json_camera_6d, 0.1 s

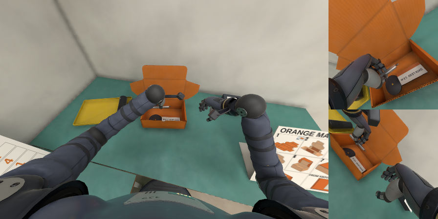R 201 23 537, -2 57 82, -32 -78 53, 44, tips 15 17 125, 21 76 126, 4 77 125, -12 77 122, -27 79 109. L -20 -17 634, -1 63 78, -1 78 -63, 8, tips 17 -40 121, 22 -63 125, 4 -63 125, -12 -63 121, -27 -61 109. Base. Head 5 52. Camera 630, 0 -62 -78
{"right": {"position": [0.201, 0.023, 0.537], "rotation": [-0.946, 0.254, -0.202, -0.324, -0.784, 0.529], "gripper": 0.044, "thumb": [0.015, 0.017, 0.125], "index": [0.021, 0.076, 0.126], "middle": [0.004, 0.077, 0.125], "ring": [-0.012, 0.077, 0.122], "little": [-0.027, 0.079, 0.109]}, "left": {"position": [-0.020, -0.017, 0.634], "rotation": [1.000, 0.017, 0.003, -0.011, 0.778, -0.628], "gripper": 0.008, "thumb": [0.017, -0.040, 0.121], "index": [0.022, -0.063, 0.125], "middle": [0.004, -0.063, 0.125], "ring": [-0.012, -0.063, 0.121], "little": [-0.027, -0.061, 0.109]}, "base": [0.000, 0.000, 0.000], "head": [0.080, 0.902]}

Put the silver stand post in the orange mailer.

{"right": {"position": [0.201, 0.023, 0.537], "rotation": [-0.946, 0.254, -0.203, -0.324, -0.784, 0.529], "gripper": 0.044, "thumb": [0.015, 0.017, 0.125], "index": [0.021, 0.077, 0.126], "middle": [0.004, 0.077, 0.126], "ring": [-0.012, 0.077, 0.121], "little": [-0.027, 0.079, 0.109]}, "left": {"position": [0.031, -0.012, 0.637], "rotation": [1.000, 0.027, -0.012, -0.029, 0.781, -0.624], "gripper": 0.000, "thumb": [0.017, -0.064, 0.110], "index": [0.020, -0.044, 0.117], "middle": [0.005, -0.053, 0.121], "ring": [-0.012, -0.061, 0.121], "little": [-0.027, -0.061, 0.109]}, "base": [0.000, 0.000, 0.000], "head": [0.080, 0.902]}
